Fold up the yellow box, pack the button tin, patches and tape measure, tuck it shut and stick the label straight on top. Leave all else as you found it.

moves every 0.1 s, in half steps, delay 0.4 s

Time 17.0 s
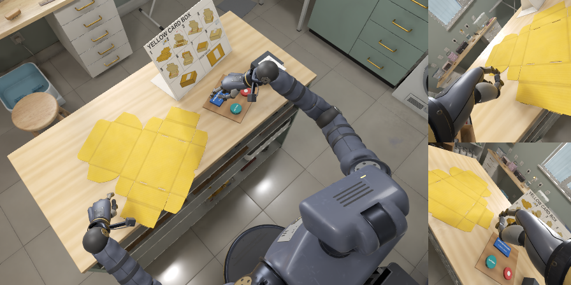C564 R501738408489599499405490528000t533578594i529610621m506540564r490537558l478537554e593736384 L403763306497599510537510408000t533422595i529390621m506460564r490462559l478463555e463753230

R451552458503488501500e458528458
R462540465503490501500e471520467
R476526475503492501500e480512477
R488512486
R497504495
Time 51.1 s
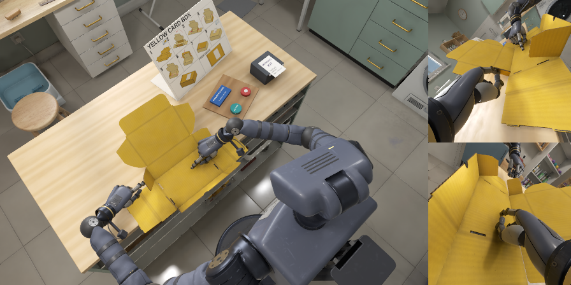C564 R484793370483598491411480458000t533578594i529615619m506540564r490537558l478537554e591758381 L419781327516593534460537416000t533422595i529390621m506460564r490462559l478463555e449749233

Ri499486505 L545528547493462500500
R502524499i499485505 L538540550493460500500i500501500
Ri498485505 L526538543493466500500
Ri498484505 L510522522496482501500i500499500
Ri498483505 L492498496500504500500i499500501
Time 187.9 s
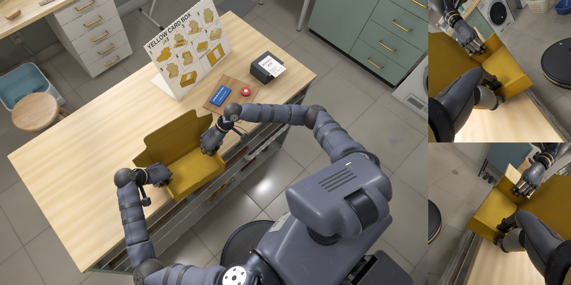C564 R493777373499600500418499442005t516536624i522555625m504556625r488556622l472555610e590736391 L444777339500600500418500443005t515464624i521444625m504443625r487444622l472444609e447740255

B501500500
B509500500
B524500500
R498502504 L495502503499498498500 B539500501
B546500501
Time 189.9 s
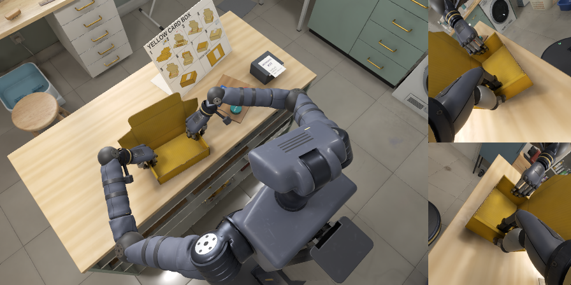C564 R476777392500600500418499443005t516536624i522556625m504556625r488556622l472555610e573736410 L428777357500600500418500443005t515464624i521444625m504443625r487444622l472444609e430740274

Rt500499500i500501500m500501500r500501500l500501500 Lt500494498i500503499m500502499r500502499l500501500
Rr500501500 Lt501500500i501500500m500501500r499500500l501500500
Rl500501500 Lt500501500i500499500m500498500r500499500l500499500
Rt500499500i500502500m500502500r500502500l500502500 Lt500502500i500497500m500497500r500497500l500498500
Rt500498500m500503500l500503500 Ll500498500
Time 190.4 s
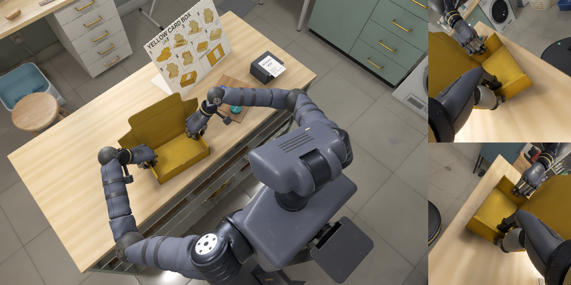C564 R476777392500600500418500442007t516535624i522556626m504557626r488556622l472555610e573736410 L428777357500600500417500444006t515464624i521444625m504443625r488443622l471444609e430740274

Rl500502500 Ll500498500
Rt500500499i500502500r500502500l500505500 Lm500499500r500498500l500495500
Rt500501500 Li500499500
R500482500t500493500i499508500m500507500r500509500l501507499 L500482500t500508500i500492500m500492500r500491500l499489500
R500452500t499490501i499510500m500510500r500510500l501508500 L500452500t500510500i500490500m500490500r500490500l500491500
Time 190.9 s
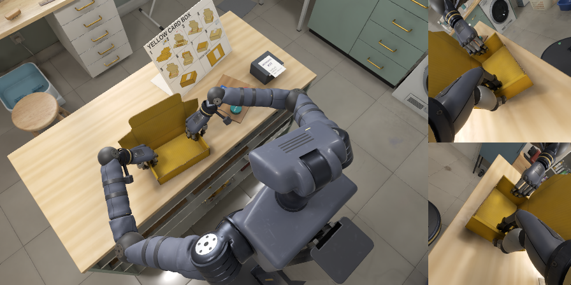C564 R476777392500600500418499443012t516533624i522559626m504560625r488559622l472559610e573736410 L428777357500600500418500443012t515467624i521441625m504440625r487441622l472441609e430740273

R504434502500506500500t499493500i499507500m500507500r500507500l500508500 L491434494500496500500t500507500i500493500m500494500r500494500
R508432504500516500500t500489500i500511500m500511500r500511500l499512500 L476434485500492500500t500507500i500493500m500494500r500494500l501494500
R514450510500530500500t500483500i500517500m500517500r500516500l499519500 L450450468500482500500
R521476517500548500500t500482500i500517500m500517500l500515500 L418472449500470500500t500503500
R528494520500558500500r500511499 L399488435500464500500
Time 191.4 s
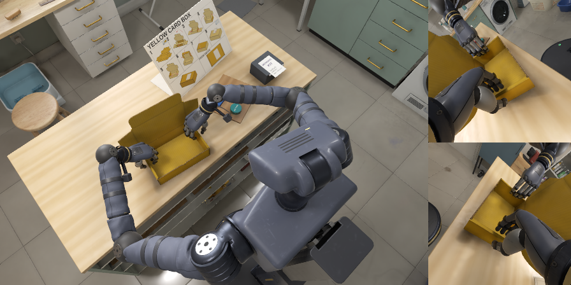C564 R477768392500600500417499444029t515525625i521569626m504569626r487569622l473570610e573733412 L427768357500600500418500442029t515475624i521431625m504431625r487431622l472429609e428737273

R528498520500562500500l500503499 L394492434500462500500
R529498522500562500500 L418494449500470500500
R529496522499562498500r500501500 L462498475500486500500
R530498523499562498500 L493500497498496501500
R530498523500562500500 L502500503
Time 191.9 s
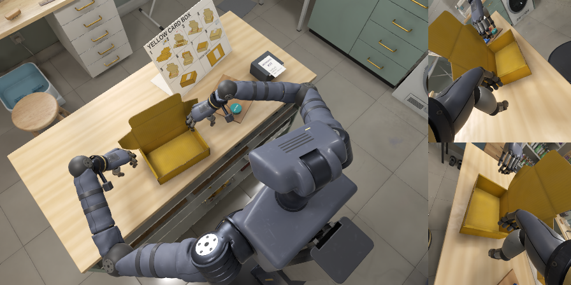C564 R483762397499600500401499486068t515505624i521588626m504588626r487588621l473589609e583731413 L405760343500600500437500422037t515479624i521427625m504427625r487427622l473425610e424732261

R531500525500562500500
R533500528500562500500
R539506537499562498500
R546512548499562498500 L500500500
R556522563501562497500e528500496
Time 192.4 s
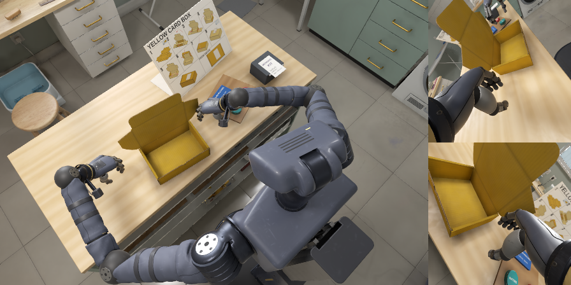C564 R491761403499600500410499544069t515505624i521588626m504588626r487589621l473589609e589733412 L400760340500600500442500418037t515479624i521427625m504427625r487427622l473425610e424731259

R566530578502562499500e540496495
R575536587500560500500e548496492
R577538591499556498500
R559530571502542499500
R527514533502520499500
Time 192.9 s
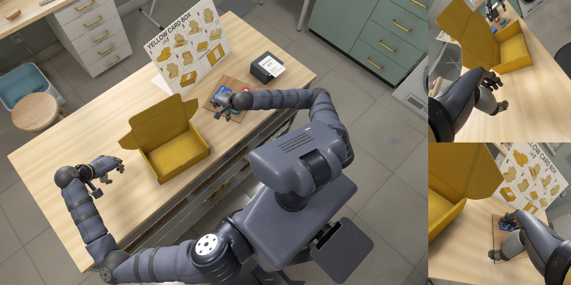C564 R505765419499600500451500587069t515505624i521588626m504588626r487589621l473589609e596734410 L400760340500600500442500418037t515479624i521427625m504427625r487427622l473425610e424731259

hold
hold
R499500498
hold
hold
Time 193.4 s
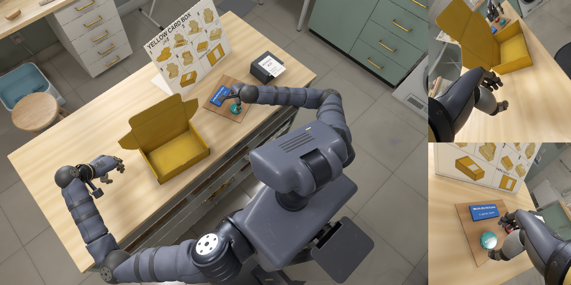C564 R517771433500600500480500598069t515505624i521588626m504588626r487589621l473589609e603734408 L400760340500600500442500418037t515479624i521427625m504427625r487427622l473425610e424731259

R501500502 L501498502
hold
hold
L501500502
hold
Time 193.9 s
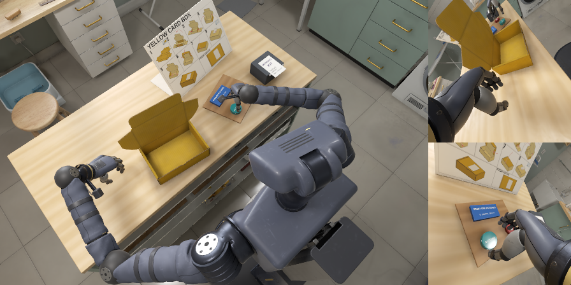C564 R517772433500600500479500598069t515505624i521588626m504588626r487589621l473589609e603734408 L400760340500600500442500418037t515479624i521427625m504427625r487427622l473425610e424731259

R500504500
R500524500
R500544500
R500546500
R501540502
R501534502
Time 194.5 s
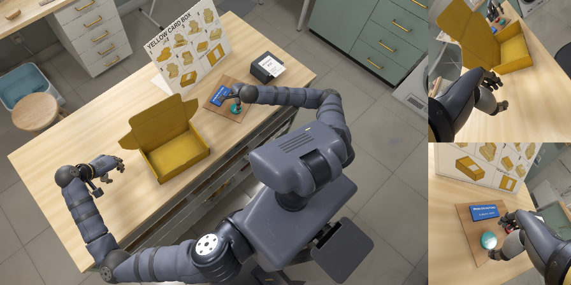C564 R517772433500600500479500598069t515505624i521588626m504588626r487589621l473589609e603734408 L400760341500600500442500418037t515479624i521427625m504427625r487427622l473425610e424731259

R502528499
R499516498
hold
R500500500
Rt500504500i500498500m500496500r500495500l500498500
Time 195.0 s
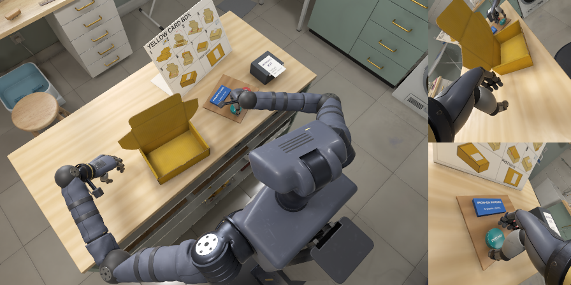C564 R517784434500600500479500598069t515505624i521588626m504588626r487589621l473589609e604738405 L400760341500600500442500418037t515479624i521427625m504427625r487427622l473425610e424731259

Rt500512500i500490500m500488500r500488500l500490500
Rt500512500m500488500r500488500
Rt500511500i500490500m500488500r500488500l499494499
Rt500499500i500500499m500499500r500496500l499497499
Rt500506499i500498499m500498499
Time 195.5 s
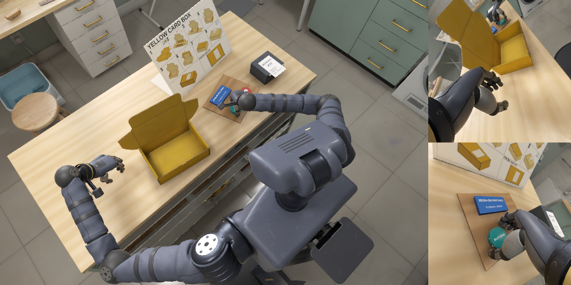C564 R517785433500600500479500598059t515509624i521585626m504583626r487583621l473584611e604738405 L400760341500600500442500418037t515479624i521427625m504427625r487427622l473425610e424731259

Rt501515498i500495499m500497498
Rt501520497i500491499m500494498
Rt501517497
Rt501519496i499488498m500490498r500496500l500497500
Rm500489498
hold
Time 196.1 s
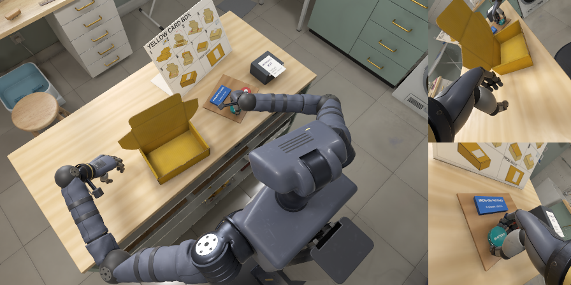C564 R517785433500600500479500598047t515516624i521578625m504579626r487574621l472576609e604738405 L400760341500600500442500418037t515479624i521427625m504427625r487427622l473425610e424731259

R500500500t500519497m501490498
hold
hold
R502502499
R502500499
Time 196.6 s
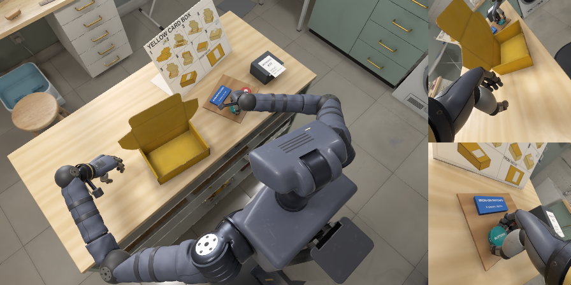C564 R517785433500600500479500598046t516516624i521577625m504578626r487571621l472573609e604738405 L400760341500600500442500418037t515479624i521427625m504427625r487427622l473425610e424731259

R500488500
R500476500
R500470500
R500472500e499484510
R500482500
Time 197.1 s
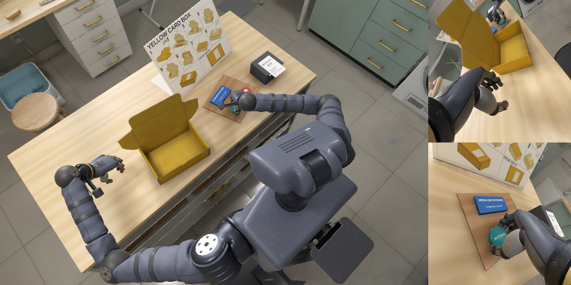C564 R517784433500600500479500598047t515516624i521577625m504578626r487571621l472573609e604738405 L400760341500600500442500418037t515479624i521427625m504427625r487427622l473425610e424731259

hold
R500498500
hold
hold
Rt499520496i500489499
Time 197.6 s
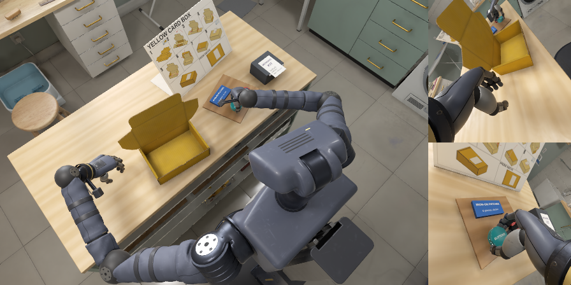C564 R517779433500600500479500598047t515516624i521577625m504578626r487571621l472573609e604735407 L400760341500600500442500418037t515479624i521427625m504427625r487427622l473425610e424731259

R496476493500496500500
R487432484500492500500
R471418464500484500500
R447442434500470500500
R432466418500460500500
R425478413499458498500e437510506
R422486415499460498500e428510504
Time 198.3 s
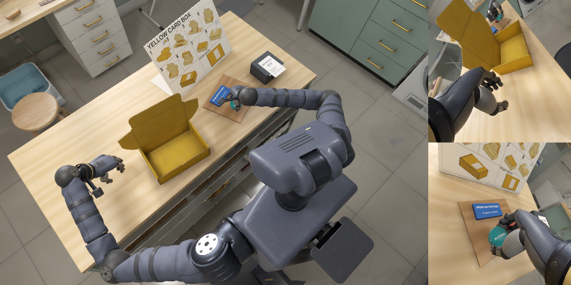C564 R515769431500600500475499597046t514516624i521577625m504578626r487571621l472573609e601733409 L400760341500600500442500418037t515479624i521427625m504427625r487427622l473425610e424731259

R419488417500464500500t502520496e422514499
R417492421498468501500e416514493
R412496424498470501500e413512488
R408500426500472500500e410508483
R408500429501474502500e409504479
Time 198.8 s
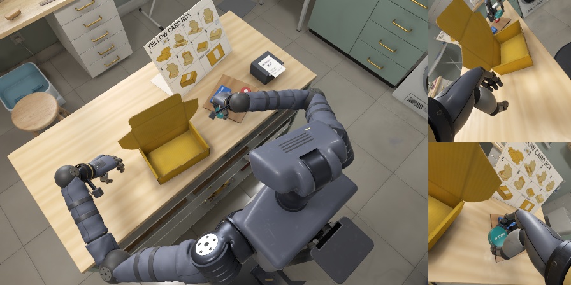C564 R496762409500600500442500581046t514516624i521577625m504578626r487571621l472573609e582736410 L400760341500600500442500418037t515479624i521427625m504427625r487427622l473425610e424731259

R408502429499476503500e413502474
R409502431498476501500
R409504431500476500500
R409512431501476502500
R428528445499480503500
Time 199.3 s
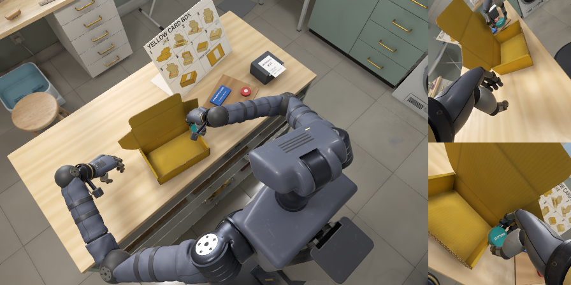C564 R471761388500600500422500563046t514516624i521577625m504578626r487571621l472573609e557738405 L400760341500600500442500418037t515479624i521427625m504427625r487427622l473425610e424731259

R459548470499488503500
R483564489
R497570499e512524490
R503564501
R501554502500500500500
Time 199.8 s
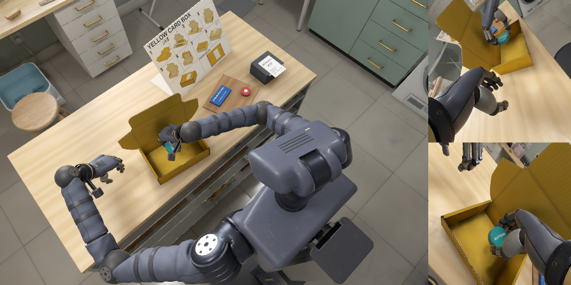C564 R448766371500600500411500545046t514516624i521577625m504578626r487571621l472573609e540739395 L400760340500600500442500418037t515479624i521427625m504427625r487427622l473425610e424731259

R500542500
R502534499
R503524501t501510499i500495499m500495499
Rt500501500i500499500m500499500
Rt500499500i500502500m500502500r500502500l500502500
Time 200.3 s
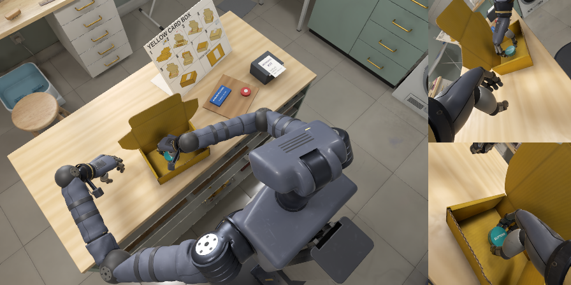C564 R447783370500600500410500544046t514516624i521577625m504578626r487571621l472573609e543745392 L400760341500600500442500418037t515479624i521427625m504427625r487427622l473425610e424731259

Rt500498500i500503500m500503500r500503500l500503500
Rt500497500i500504500m500504500r500505500l500505500
Rt500492500i500507500m500507500r500512500l500512500
Rt500494500m500508500r500513500
Rm500507500l501506500
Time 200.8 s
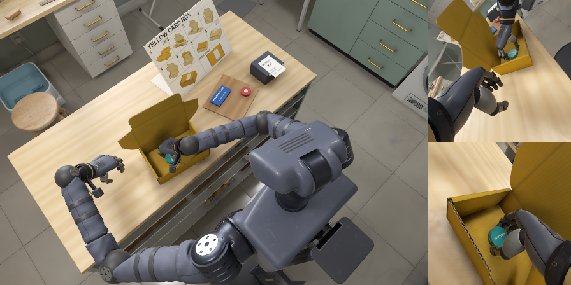C564 R447787370500600500410500544051t515514624i521579625m504580626r487572621l472575609e543746391 L400760340500600500442500418037t515479624i521427625m504427625r487427622l473425610e424731259

hold
Rm500500499l500501500
Rm500498500l499502500
R500500500m500497500
hold
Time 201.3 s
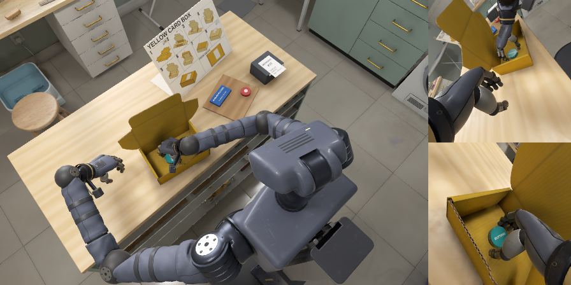C564 R447787370500600500410500544065t514507624i521586625m504588625r487587622l473589609e543746391 L400760341500600500442500418037t515479624i521427625m504427625r487427622l473425610e424731259

hold
R500470500
R500438500
R500426500e485470517
R500428500e485468517
R505430504
R516436509t501498500i500503500m500503500r500503500l500502499
R544452533
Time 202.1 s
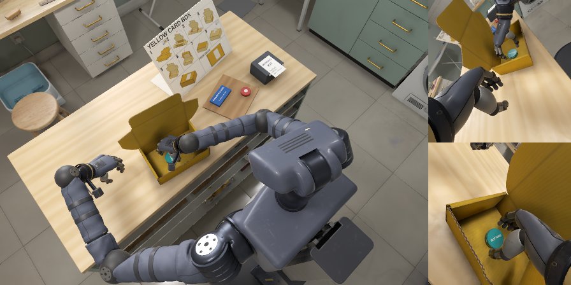C564 R447778370500600500410500544064t514507624i521586625m504586625r487587622l472589609e541742393 L400760341500600500442500418037t515479624i521427625m504427625r487427622l473425610e424731259

R572470555t500498500m500502500
R590486567l501500500
R594496570500502500500l501499501e602496545
R594500570e606490540
R593500568499502498500l499500500e610486533 L499500498
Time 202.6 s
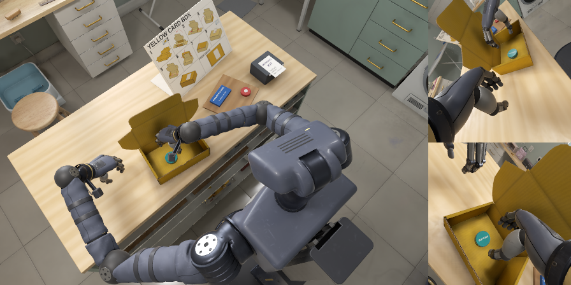C564 R453762375500600500410500544068t515505624i521589625m504589625r487589622l472591608e547737401 L400760340500600500442500418037t515479624i521427625m504427625r487427622l473425610e424731259

R591502572
R587502577l499502499
R576508586500502500500
R561512596500504500500
R541518605499504498500
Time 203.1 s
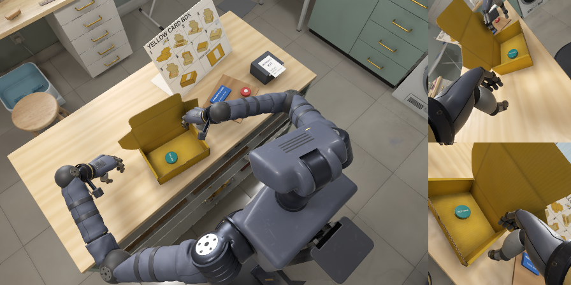C564 R479761394500600500411500546069t515504624i521589625m504589625r487589622l473589609e577735411 L400760340500600500442500418037t515479624i521427625m504427625r487427622l473425610e424731259

R527524609499504498500
R516528612500504500500
R510528613501506502500
R508528614
R509526604502504499500
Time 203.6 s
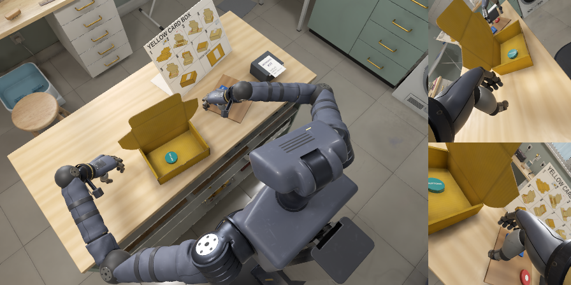C564 R496764420500600499412500548069t515504624i521589625m504589625r487589622l473587610e598729412 L400760340500600500442500418037t515479624i521427625m504427625r487427622l473425610e424731259

R506516563
R502504521
R498498501
hold
R499504498
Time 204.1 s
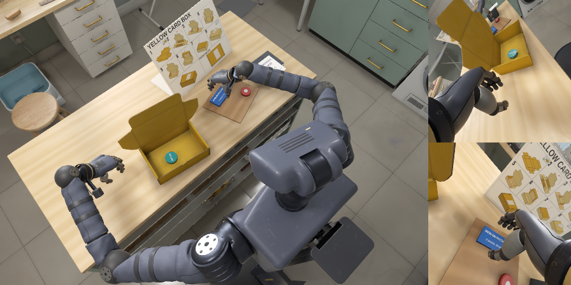C564 R499772450500600499414501551069t515504624i521589625m504589625r487590622l473587610e596728413 L400760341500600500442500418037t515479624i521427625m504427625r487427622l473425610e424731259

R500524500
R498544501e499510496
R500548500
R499540498
R499534498
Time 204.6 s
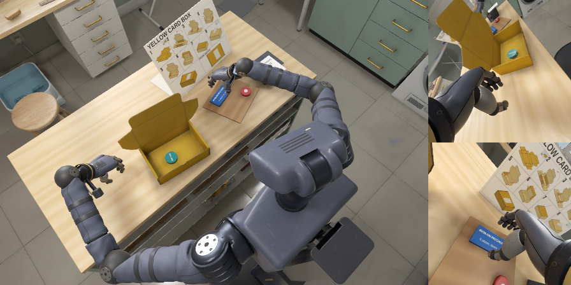C564 R499772451500600500414500551069t515504624i521589625m504589625r487590622l473587610e595729413 L400760340500600500442500418037t515479624i521427625m504427625r487427622l473425610e424731259

R500526500
R500516500
hold
hold
Rt500504500i500496500m500496500r500496500l499499499
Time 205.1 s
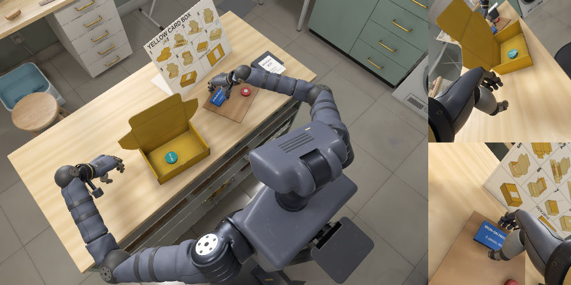C564 R498784451500600500414500551069t515504624i521589625m504589625r487589622l473587610e594732411 L400760340500600500442500418037t515479624i521427625m504427625r487427622l473425610e424731259

Rt500512500i500488500m500488500r500488500l499492499
R501500502t500512500i500488500m500488500r500488500
Rt500511500i500488500m500488500r500488500l500494498
Rt500503500i500499500m500500499r501500500
Rt501512499i499497499m500500499r500499500
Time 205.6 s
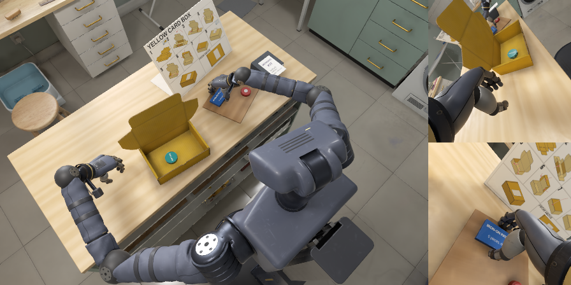C564 R498785451500600500414500551059t515509624i521583626m504584626r487584622l473583611e594732411 L400760340500600500442500418037t515479624i521427625m504427625r487427622l473425610e424731259

Rt501521497i499494499m500499499r500498500
Rt501521497i500491499m500496499r500498500
Rt500521497i500487499m500492499r500497499l500497500
Ri500487498
hold
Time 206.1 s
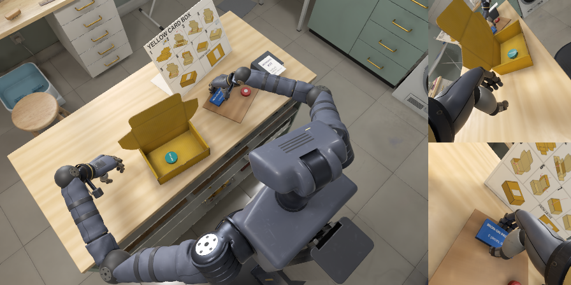C564 R499785451500600500414500551051t516513625i521580625m504580625r487579622l473577609e594732411 L400760340500600500442500418037t515479624i521427625m504427625r487427622l473425610e424731259

Rt500521496
hold
R500502500
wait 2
R502500499
R502488499t499521497
R500476500
R498468501
R500472500
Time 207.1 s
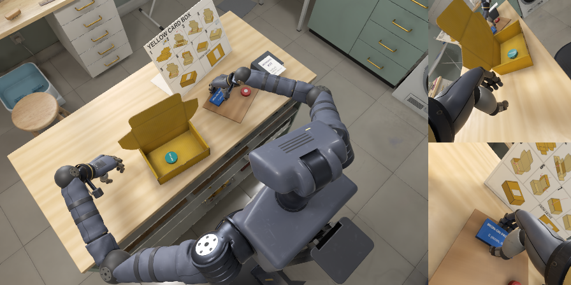C564 R499785451500600500414500551050t516513624i521579625m504578625r487578621l473575609e594732411 L400760340500600500442500418037t515479624i521427625m504427625r487427622l473425610e424731259

R500482500
hold
hold
hold
R499454484500498500500
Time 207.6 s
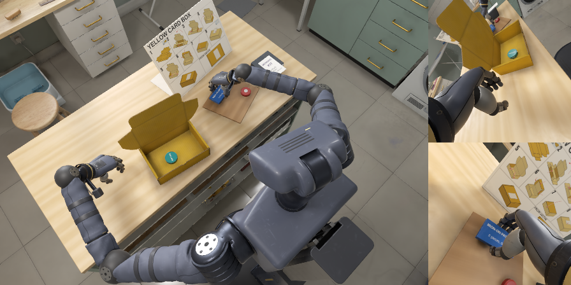C564 R499779451500600500414500551050t515513624i521578625m504578625r487578621l473575609e595730412 L400760340500600500442500418037t515479624i521427625m504427625r487427622l473425610e424731259

R498414465501494502500
R496426433501488502500
R493458402500480500500
R490478387499476498500
R489484385499476498500e503498501
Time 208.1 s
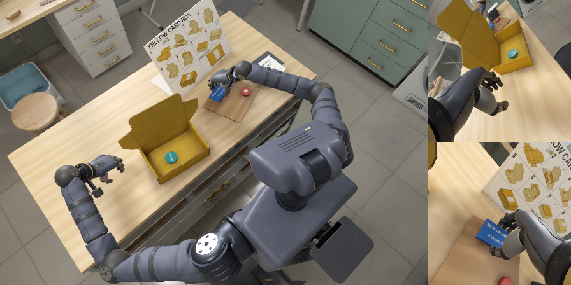C564 R498770447500600500413500550050t515513624i521578625m504578625r487578621l473575609e597727413 L400760341500600499442500418037t515479624i521427625m504427625r487427622l473425610e424731259

R480486386497476499500e487502502
R469488388497476499500e468512502
R450492396500474500500e443520501
R433496405500474500500e421522500
R419500417497474499500
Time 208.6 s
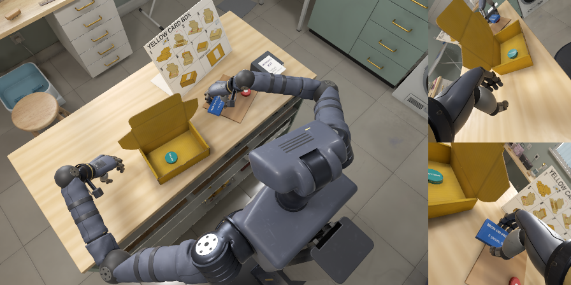C564 R495762418500600500405500531050t515513624i521578625m504578625r487578621l473575609e598727413 L400760341500600500442500418037t515479624i521427625m504427625r487427622l473425610e424731259

R410502425497474499500
R408508429500474500500
R415518436501476502500
R441538458501484502500
R471558478500492500500
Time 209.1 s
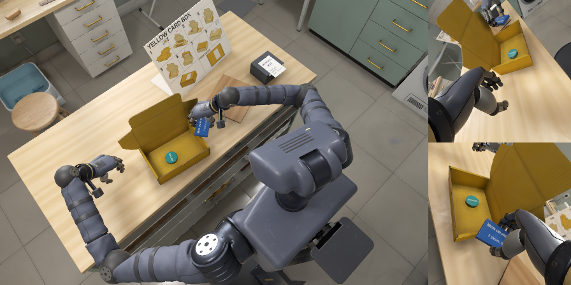C564 R476761393500600499400500506050t515513624i521578625m504578625r487578621l473575609e575732412 L400760341500600500442500418037t515479624i521427625m504427625r487427622l473425610e424731259

R493568493
R500568500499500503500
R502560499
R500548500
R500536500
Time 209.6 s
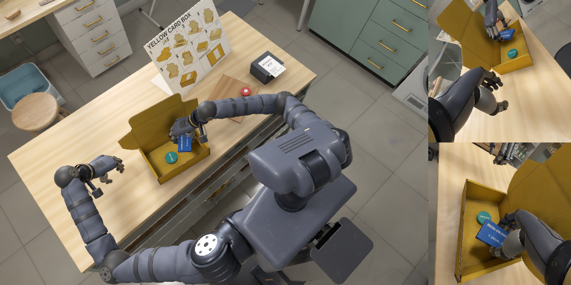C564 R462773383501600500400501493050t515513624i521578625m504578625r487578621l473575609e562738406 L400760340500600500442500418037t515479624i521427625m504427625r487427622l473425610e424731259

R501530502t500517498i500492499m500495499r500498500
R500516500t500506500i500497500m500498500r500499500
Rt500499500i500501500m500501500r500501500l500501500
Rt500498500i500502500m500502500r500502500l500503500
Rt500497500i500503500m500503500r500504500l500504500
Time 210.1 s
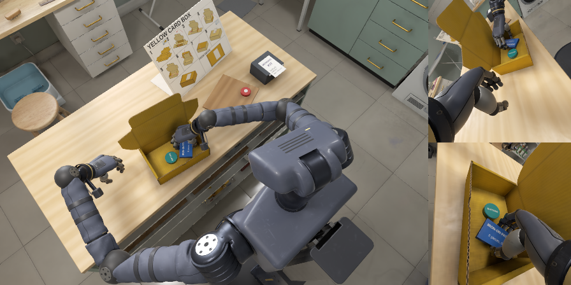C564 R462786383500600500400500493050t515513624i521578625m504578625r487578621l473575609e564743403 L400760340500600500442500418037t515479624i521427625m504427625r487427622l473425610e424731259

Rt500497500i500504500m500504500r500505500l500505500
Rt500495500i500506500m500506500r500507500l500512500
Rt500497500
hold
hold
hold
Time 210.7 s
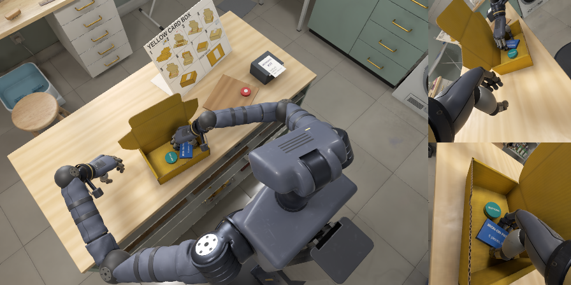C564 R462787383500600500400500493060t514508625i521583625m504583626r487584621l473580609e564743403 L400760340500600500442500418037t515479624i521427625m504427625r487427622l473425610e424731259

Rt501501500
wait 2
R500468500
R500438500e493472519
R500424500
R503426501
R508428504500504500500
R518432512500514500500i500499500r501499500
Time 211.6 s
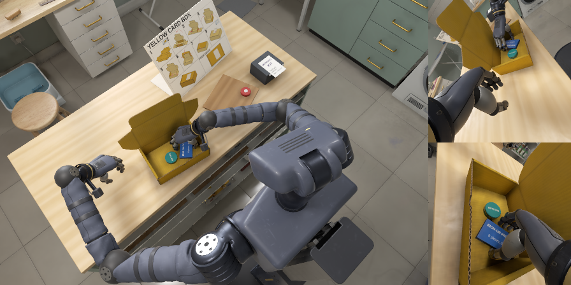C564 R462782383500600500400500493065t515507625i521587625m504587626r487588621l473589609e563741405 L400760340500600500442500418037t515479624i521427625m504427625r487427622l473425610e424731259

R543452532500532500500
R568476548500550500500
R580490555499558498500
R579496558499560498500
R579502561500560500500i500501500
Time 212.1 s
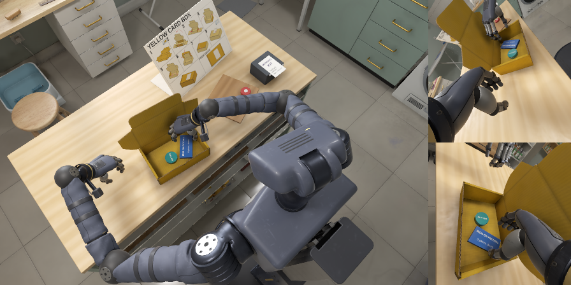C564 R465762385499600500400499501065t515507625i521586625m504587626r487587621l473589609e565734410 L400760340500600500442500418037t515479624i521427625m504427625r487427622l473425610e424731259

R580504567502560499500e565494505
R582508577501558497500e567488504
R582512585499552498500e569486500
R578516592499544498500
R573518596502538499500
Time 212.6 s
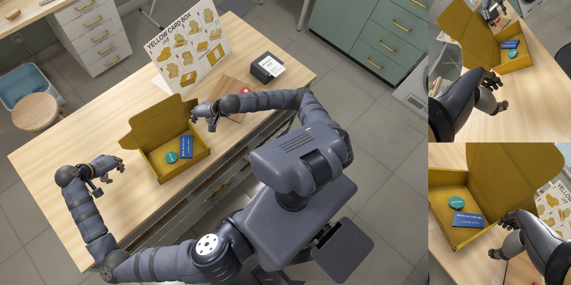C564 R487761401499600500416499554065t515507625i521586625m504587626r488587621l473589609e584734411 L400760340500600500442500418037t515479624i521427625m504427625r487427622l473425610e424731259

R568522599502534499500
R565522598500532500500
R565522598500530500500
R568522599502530499500e538478496
R568522599502530499500e529478497
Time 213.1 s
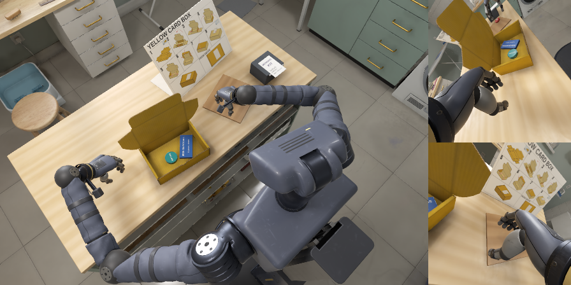C564 R508764425499600500447500585065t515507625i521587625m504587626r488587621l473589609e603730410 L400760341500600500442500418037t515479624i521427625m504427625r487427622l473425610e424731259

R561518592500528500500
R538512554500518500500
R514504517
hold
hold
